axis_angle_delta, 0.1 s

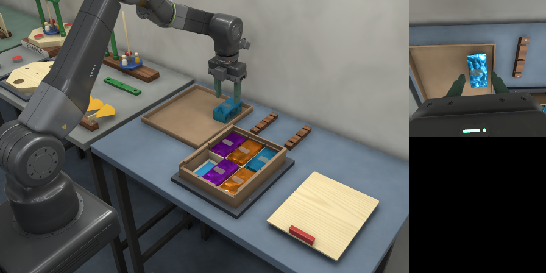R 686 -70 74, 1 0 -100, 3 -100 0, 60. Base. Camera -235 -764 768, 61 53 -59, 63 -77 -4

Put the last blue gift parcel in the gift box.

position: -0.1 0.0 -1.9; rotation: 0.00 0.23 -0.97 0.5
base: 0.0 0.0 0.0
